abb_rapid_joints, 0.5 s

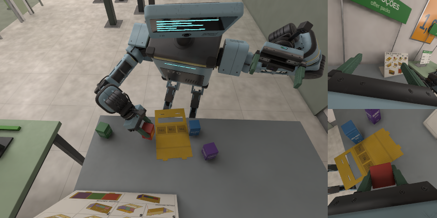R joints 94 25 -43 100 -95 95 -28, 524 -53 89, -1 57 -82, 100 2 0, 50. L joints 53 93 35 138 -106 61 53, 423 330 427, 98 -18 -7, -18 -98 4, 110. Torso joints 330. Base. Camera 861 142 747, -57 -20 -79, -31 95 -2
T_ROB_R: MoveAbsJ [94.0,24.8,-43.4,99.7,-95.2,94.8,-27.9], vmax, fine, tool0;
T_ROB_R: g_MoveTo 49.7;
T_ROB_L: MoveAbsJ [53.0,92.9,35.1,138.1,-105.6,61.1,53.0], vmax, fine, tool0;
T_ROB_L: g_MoveTo 110.0;
Set_torso [330.5];
Set_base [0.0,0.0,0.0];

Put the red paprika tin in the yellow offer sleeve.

T_ROB_R: MoveAbsJ [94.3,24.2,-43.6,100.0,-95.0,94.9,-27.4], vmax, fine, tool0;
T_ROB_R: g_MoveTo 39.7;
T_ROB_L: MoveAbsJ [53.1,92.8,35.1,138.1,-105.5,61.1,52.9], vmax, fine, tool0;
Set_base [-0.1,-0.1,0.0];
